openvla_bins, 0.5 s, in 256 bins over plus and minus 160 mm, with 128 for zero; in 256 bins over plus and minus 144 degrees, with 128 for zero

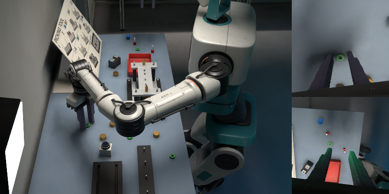R 9 -440 1656, -2 76 65, 100 3 -1, 42. L -228 102 1354, -2 76 65, 59 -52 62, 35. Base. Camera 981, 2 -76 -65

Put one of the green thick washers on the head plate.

128 128 128 128 128 128 84 136 110 126 128 128 128 0 128 128 128
